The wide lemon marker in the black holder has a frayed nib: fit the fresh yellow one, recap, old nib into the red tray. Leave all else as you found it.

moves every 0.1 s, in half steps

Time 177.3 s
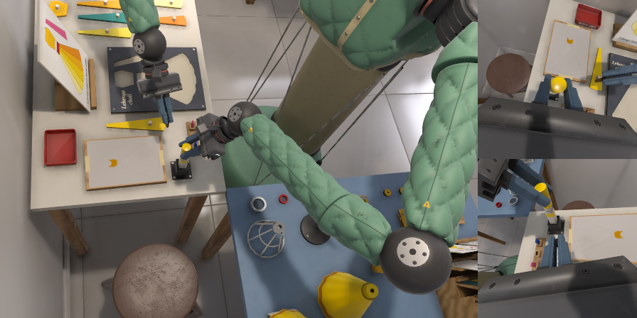C561 R512757398532564430409501459005e459643529 L523755376437577488481500598024e624658291

L503508500
L503508500
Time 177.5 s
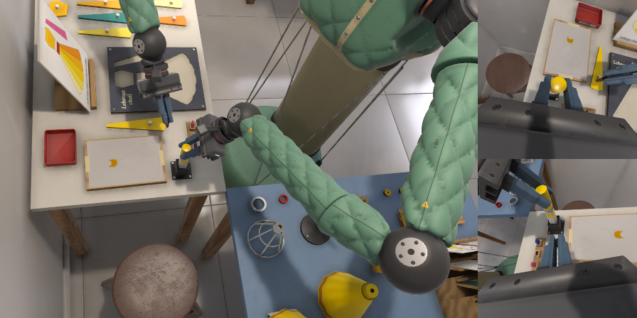C561 R512757398532564430409501459005e459643529 L523756376437577488481500598024e624659291

L503508500
L503508500
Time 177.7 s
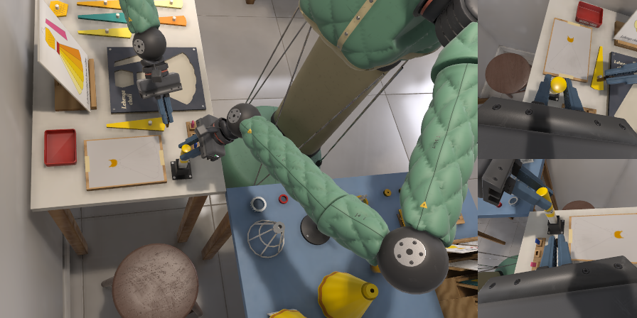C561 R512757398532564430409501459005e459643529 L523757376437577488481500598024e624659292

L503508500
L503508500
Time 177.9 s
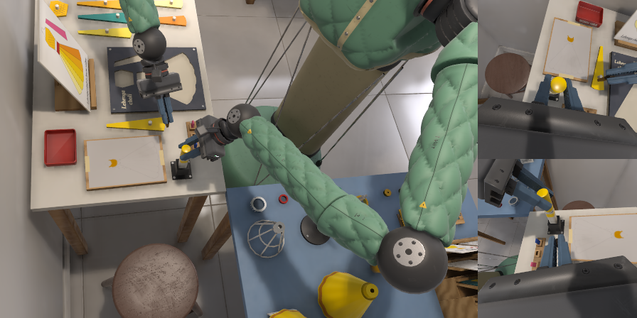C561 R512756398532564430409501459005e459643529 L523758376437577488481500598024e624660292

L503514500
L504518499
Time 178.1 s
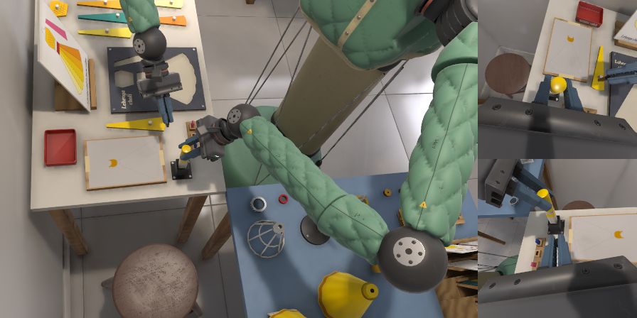C561 R512756399532564430409500459005e459643529 L523758376436576488481500598024e624660292

L502520499
R502498499 L502524499
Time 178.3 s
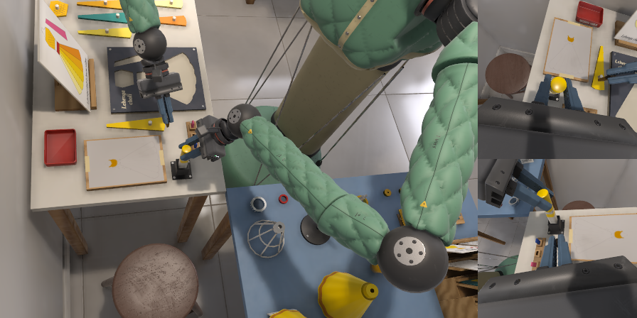C561 R512756399532564430409500459005e459643529 L523758376436576488481500598024e624660292

L502530499
L502534499
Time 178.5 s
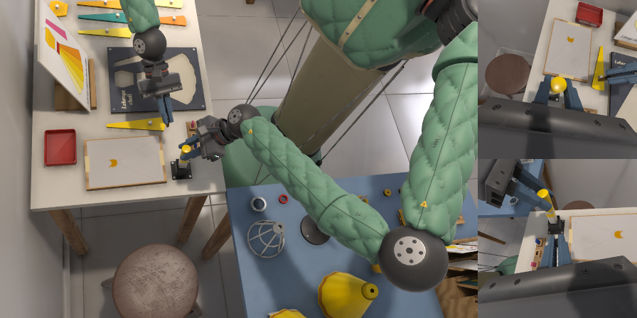C561 R512756399532564430409500459005e459643528 L523758376436576488481500598024e624661292

R502498499 L502498499502500499500
hold
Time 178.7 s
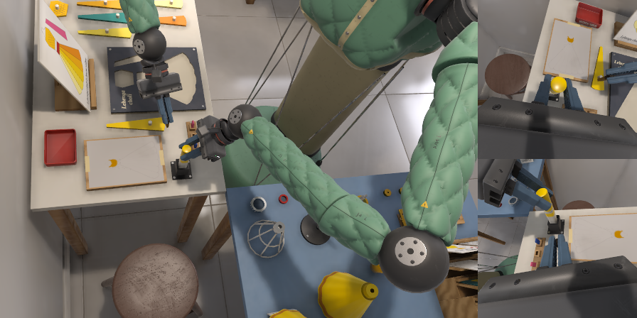C561 R512757399532564430409501459005e459643528 L523758376436576488481500598024e625661292

hold
hold
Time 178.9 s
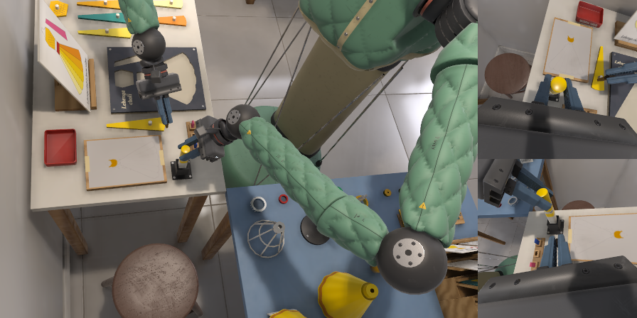C561 R512757398532564431409501459005e459643529 L522758376437576488481500598024e624660292

hold
hold
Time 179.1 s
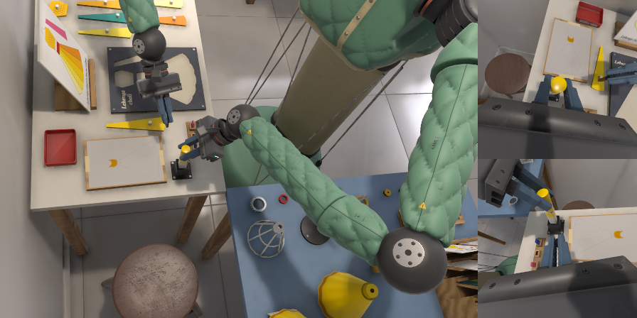C561 R512756399532564430409501459005e459643529 L522758376436576488481500598024e624660292

L504492502
L503486500
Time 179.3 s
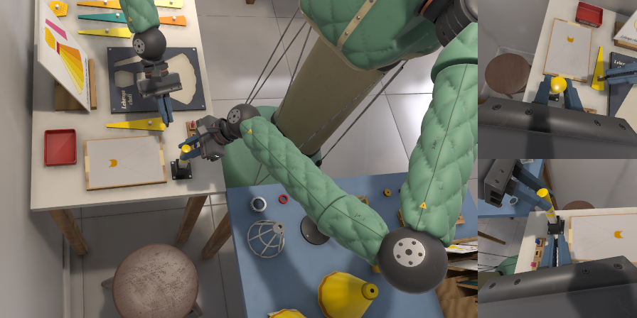C561 R512756399532564430409501459005e459643529 L523757376436576488481500598024e624660292

L503486500
hold
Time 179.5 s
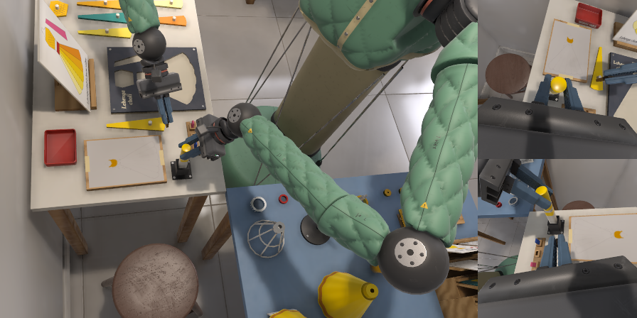C561 R512757398532564430409501459005e459642529 L523756376436576488481500598024e624659291

hold
hold
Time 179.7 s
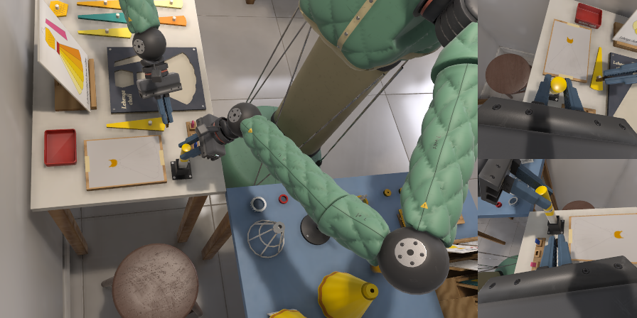C561 R512756398532564430409501459005e459642529 L523756376436576488481500598024e624659291

hold
hold
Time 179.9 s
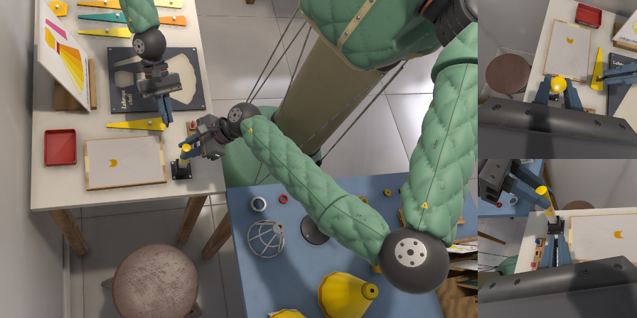C561 R512756398532564430409501459005e459643529 L523756376436576488481500598024e624659291

L503498500502500499500
hold
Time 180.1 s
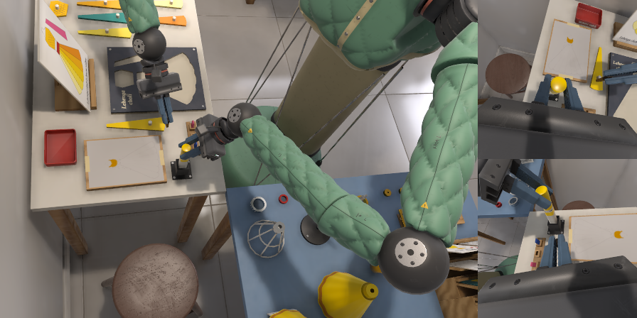C561 R512757398532564430409501459005e459643529 L523756376437576488481500598024e624659291

hold
hold
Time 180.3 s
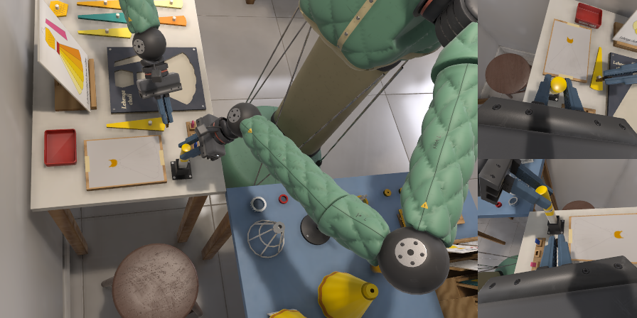C561 R512757398532564430409501459005e459643529 L523756376437576488481500598024e624659291

hold
hold
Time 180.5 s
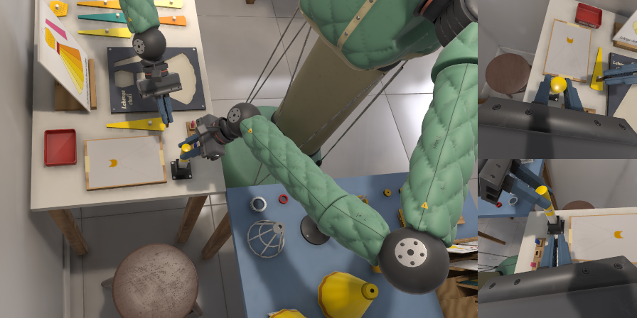C561 R512757398532564430409501459005e459643529 L523756376437576488481500598024e624659291

hold
hold
hold
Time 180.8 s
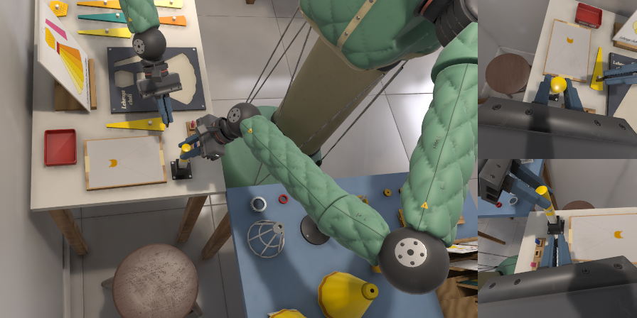C561 R512757398532564430409501459005e459643529 L523756376437576488481500598024e624659291

hold
hold
R496498498502506499500 L504504499
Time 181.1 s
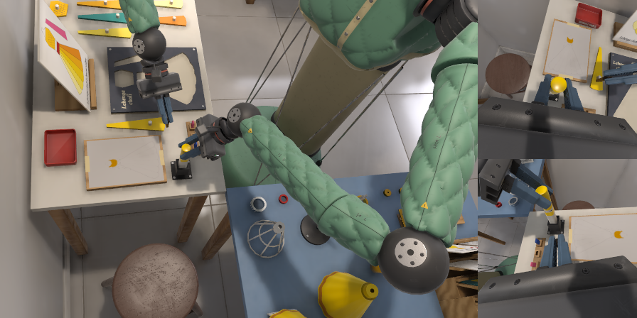C561 R512757398532564430409501459005e459643529 L523756376437576488481500598024e624659291

R486500495503512498500 L504510499500500500524
R476502491504518499500 L503508500
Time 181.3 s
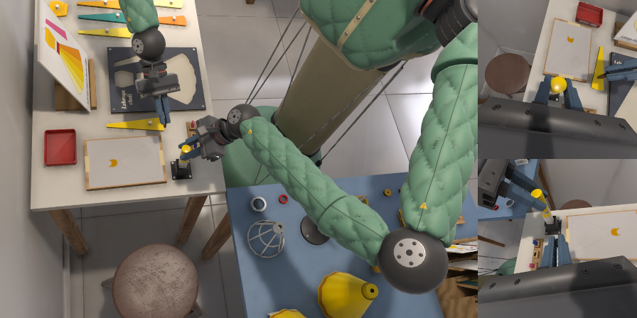C561 R509757398528565430407502464005e459644530 L523758376436576488481500598024e624660292

R468504487506526498500 L506500501500500500529
R459504486508532497500 L514486502
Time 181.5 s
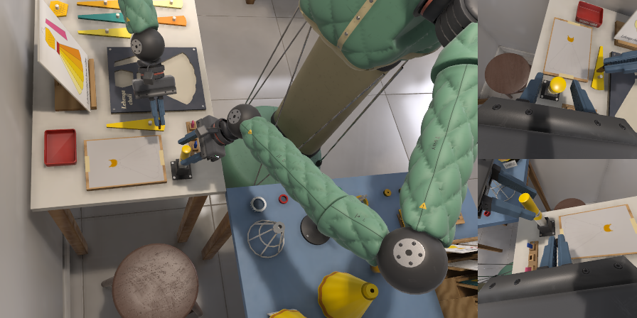C561 R505758396522567429403504475005e460648533 L523758376436576488481500598053e624661292

R455504486509534496500 L525470504500500500508
R455502486509534496500 L535452506
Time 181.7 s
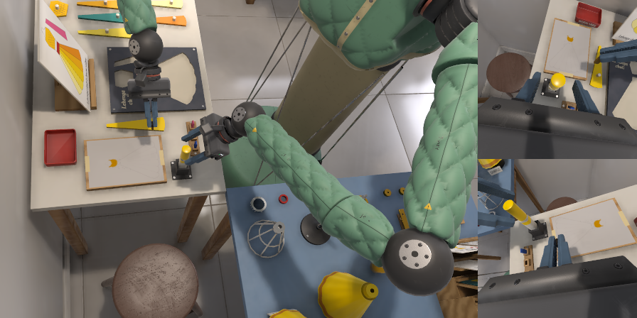C561 R501758395516568429402506484005e460652535 L525755377436576488481500598061e626659291

R452504486509536496500 L543438508500500500507
R452506486509536498500e507544500 L543426508
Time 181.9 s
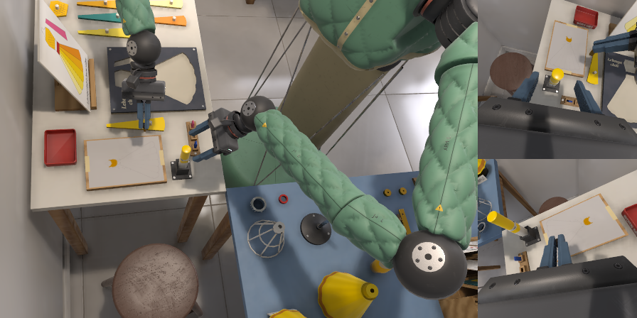C561 R496759393508571430400508497005e461656537 L529749377436576488481500598068e629655289

R453504488509536498500 L538424507
R453504488508536497500 L526438505
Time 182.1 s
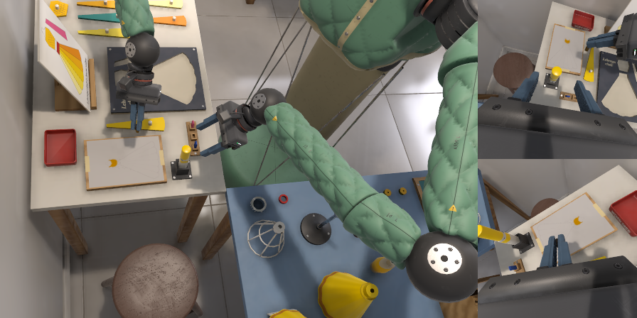C561 R489760392497574433402510515005e462660538 L534739378436576488481500598068e632651288

R452504486509536496500 L517460502
R453504488509536496500 L508482501
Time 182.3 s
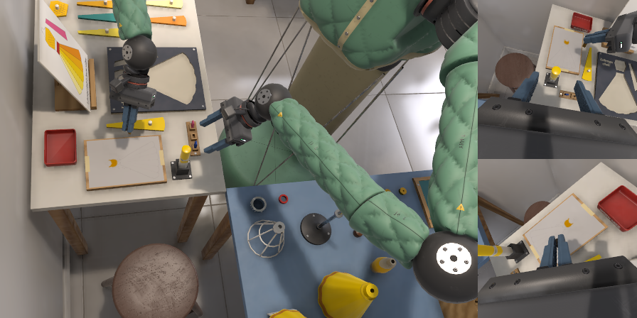C561 R483760390490576436405511528005e462662536 L535735379437576488481500598068e633648287

R454506489510536497500 L504494499500500500503
R453504488509534498500 L503498500
